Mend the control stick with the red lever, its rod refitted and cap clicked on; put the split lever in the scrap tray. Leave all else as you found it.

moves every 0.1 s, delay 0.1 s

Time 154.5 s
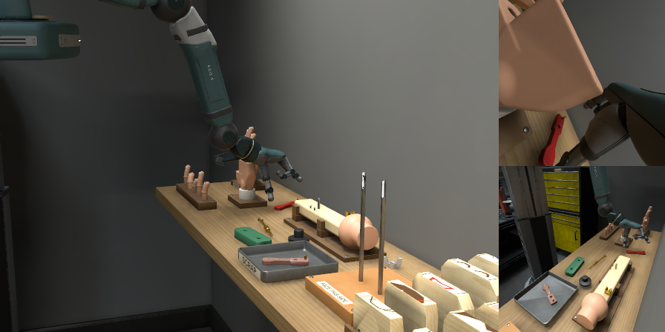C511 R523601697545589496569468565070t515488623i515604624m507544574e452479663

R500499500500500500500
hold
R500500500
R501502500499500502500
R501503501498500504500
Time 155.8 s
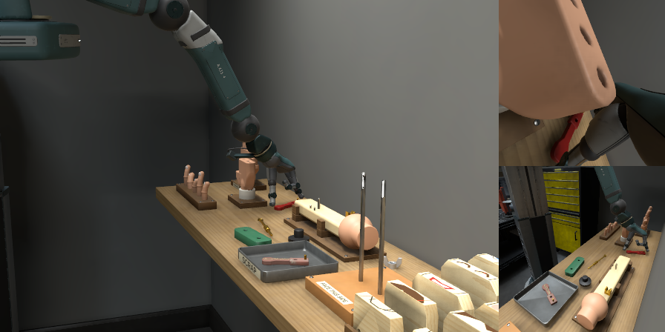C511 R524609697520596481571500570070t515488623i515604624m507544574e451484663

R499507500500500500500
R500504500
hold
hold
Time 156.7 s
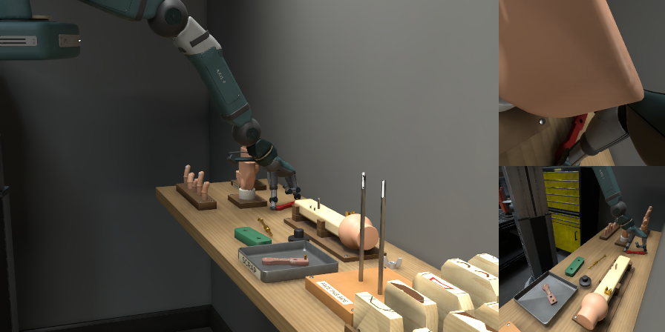C511 R524611698519596481571500570067t515489623i515598626m507544574e450488663

Rt500512504i500496501m500500498
Rt500517504i500490502m500500497
Ri500486502
Rt501514503i500485503m500500497
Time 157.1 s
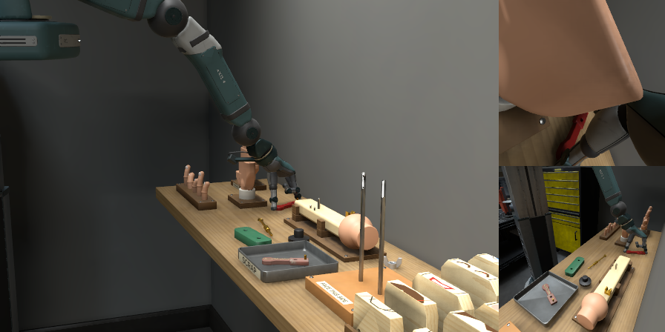C511 R524611697519596481571500570063t515493625i515599626m507544572e450488663

Rm500500497
Rm500500497
Rm500500497
hold
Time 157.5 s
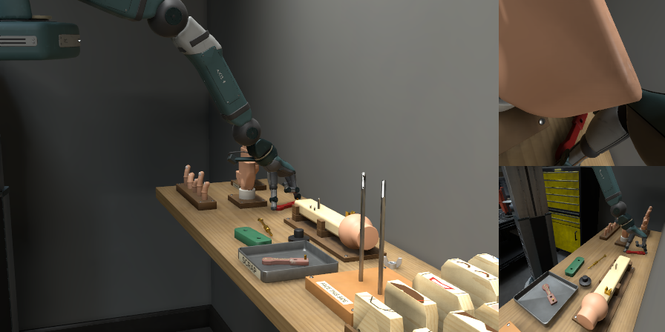C511 R524611698519596481571500570064t515492624i515598626m507544568e450488663

Ri501487502m500500497
hold
Rt501516503m500500497
R499498500
R499493499
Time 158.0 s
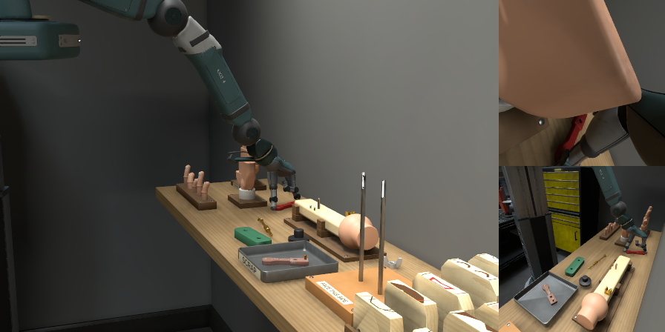C511 R524611698520596481571499570065t515490624i515597626m507544565e450488663

R501484494500501499500i500490502m500501498
R502476484502503496500
R504473471504505492500
R504475458505508489500
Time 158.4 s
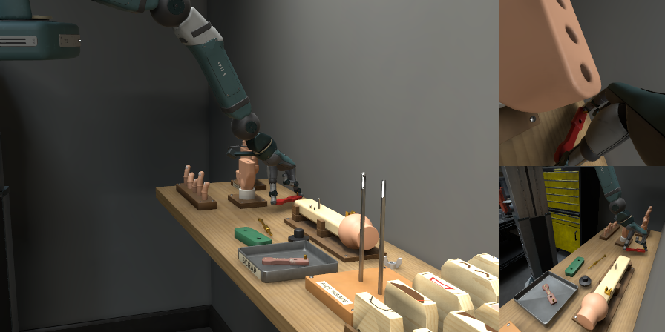C511 R525605695522596482572497569065t515491624i515597626m507545563e452480662

R506477450505509489500
R507479446504510490500
R508480445502510494500
R508481445501510498500
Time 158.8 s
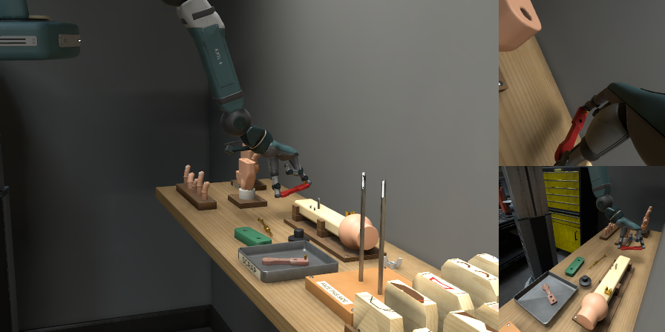C511 R528595676534593485579481559065t515491624i515597626m507545562e457469654

R509481446500511503500
R510480445500511507500
R511483446499511511500
R511489446499510515500
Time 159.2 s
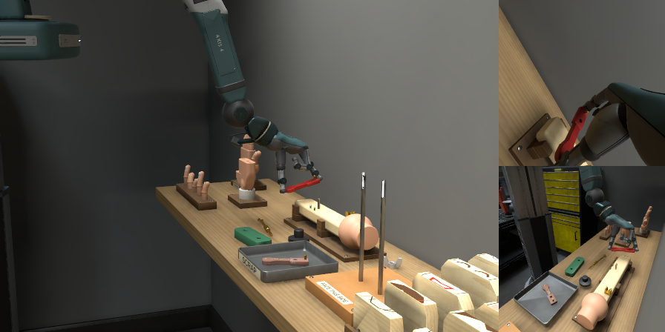C511 R532587654529594481587482546065t515491624i515597626m507545562e460460642

R509500455499508514500
R505512472500505509500
R502515487500502504500
hold
